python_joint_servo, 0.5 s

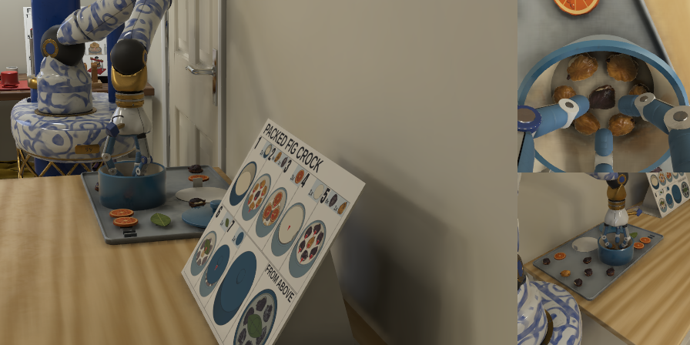R joints -50 56 -58 96 54 61 126, 546 102 867, 0 0 -100, -88 -47 0, 32, tips 0 -24 147, 21 12 146, -21 12 147. Torso joints 528. Base. Camera 2337 -142 1341, -93 27 -25, 28 96 1
arm.servo_j([-0.876, 0.984, -1.018, 1.668, 0.945, 1.059, 2.196])
arm.gripper.move(0.032)
arm.move_thumb(0.000, -0.024, 0.147)
arm.move_index(0.021, 0.012, 0.146)
arm.move_middle(-0.021, 0.012, 0.147)
torso.move(0.528)
base.move(0.000, 0.000, 0.000)

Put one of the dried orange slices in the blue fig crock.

arm.servo_j([-0.880, 0.915, -1.088, 1.599, 0.860, 1.176, 2.245])
arm.gripper.move(0.064)
arm.move_thumb(0.000, -0.041, 0.147)
arm.move_index(0.035, 0.021, 0.147)
arm.move_middle(-0.035, 0.021, 0.147)
